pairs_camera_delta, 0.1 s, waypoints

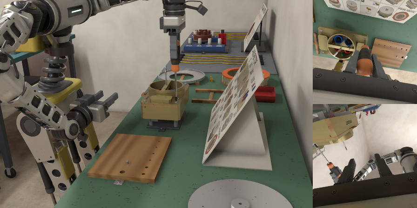R -160 -27 1144, 46 -47 75, -88 -13 46, 48. L 60 -162 1115, 3 93 36, -25 36 -90, 31. Base. Camera 529, -4 -93 -36

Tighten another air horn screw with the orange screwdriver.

R: position x=+0 y=-1 z=+0 rotation rx=+0.0 ry=+0.0 rz=+0.1 | L: position x=+0 y=+0 z=+0 rotation rx=-0.7 ry=-15.0 rz=-5.7 grip=-17 | base forward=+0 left=+0 turn_left=+0.0
